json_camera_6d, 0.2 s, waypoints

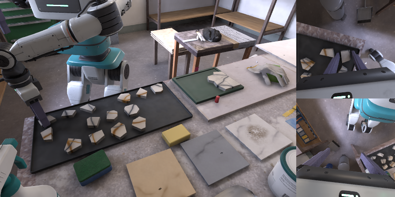R -595 -263 675, 2 77 64, 98 12 -17, 128. L -396 77 671, 2 77 64, -72 -43 54, 50. Camera 508, -2 -77 -64
{"right": {"position": [-0.595, -0.263, 0.675], "rotation": [0.206, -0.629, 0.750, 0.978, 0.116, -0.171], "gripper": 0.128}, "left": {"position": [-0.396, 0.077, 0.671], "rotation": [-0.691, 0.475, -0.545, -0.723, -0.430, 0.541], "gripper": 0.050}}

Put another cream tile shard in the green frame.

{"right": {"position": [-0.595, -0.263, 0.675], "rotation": [0.206, -0.629, 0.750, 0.978, 0.116, -0.171], "gripper": 0.128}, "left": {"position": [-0.396, 0.080, 0.673], "rotation": [-0.691, 0.474, -0.545, -0.722, -0.430, 0.541], "gripper": 0.050}}
